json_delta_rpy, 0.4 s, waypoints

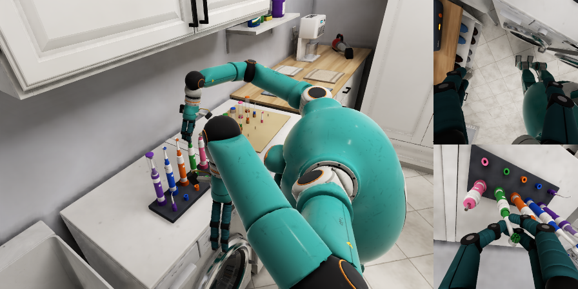R 517 -109 211, 19 16 -97, -6 99 15, 0, tips 0 -5 144, 12 13 146, -12 2 144. L 245 312 277, 0 1 -100, 0 -100 -1, 126, tips 0 75 145, 12 -74 147, -12 -74 147. Base. Camera 120 717 772, 27 -79 -55, -96 -27 -7

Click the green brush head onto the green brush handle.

{"right": {"position": {"x": 0.3, "y": -0.4, "z": -3.4}, "rotation": {"roll": -0.4, "pitch": 0.4, "yaw": 0.0}, "thumb": {"thumb_x": 0.0, "thumb_y": 7.7, "thumb_z": -3.2}, "index": {"index_x": 0.0, "index_y": -14.5, "index_z": -5.7}, "middle": {"middle_x": 0.0, "middle_y": -4.5, "middle_z": -2.0}}, "left": {"position": {"x": 0.7, "y": -0.2, "z": 0.2}}, "base": {"forward": 0.0, "left": -0.1, "turn_left": 0.0}}
